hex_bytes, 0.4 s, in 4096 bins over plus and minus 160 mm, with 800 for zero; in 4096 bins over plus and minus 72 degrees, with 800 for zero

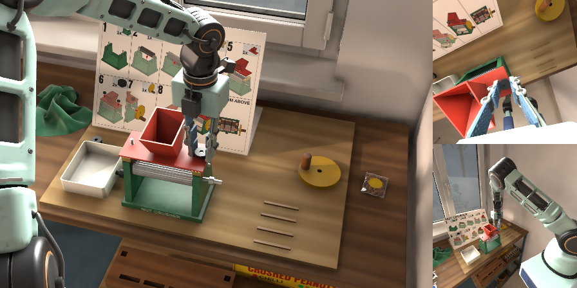R -29 769 777, -1 100 0, 91 1 -41, 26. Base. Camera 948, 0 70 72, 100 0 0

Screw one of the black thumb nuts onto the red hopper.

8008008008067FA913B3C800800800
